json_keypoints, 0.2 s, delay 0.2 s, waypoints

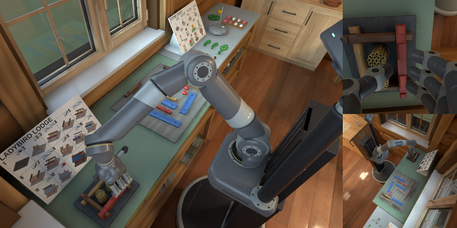R 469 386 135, -5 1 -100, -99 10 5, 23, tips 0 -24 175, 30 22 178, 0 22 178, -30 22 178. Base. Camera 104 614 1025, 31 -58 -75, -85 -52 4
{"arm": {"points": [475.4, 384.8, 255.0, 490.2, 383.4, 134.0, 447.9, 387.7, 136.3], "thumb": [0.0, -23.7, 175.3], "index": [30.3, 22.1, 177.8], "middle": [0.0, 22.2, 178.0], "ring": [-30.3, 21.6, 177.5]}, "base": [0.0, 0.0, 0.000]}

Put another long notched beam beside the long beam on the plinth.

{"arm": {"points": [488.0, 337.3, 268.1, 502.1, 329.8, 147.2, 461.6, 344.8, 149.3], "thumb": [0.0, -23.5, 174.8], "index": [30.3, 22.4, 177.7], "middle": [0.0, 22.4, 178.0], "ring": [-30.3, 22.8, 177.5]}, "base": [0.3, 0.0, 0.000]}
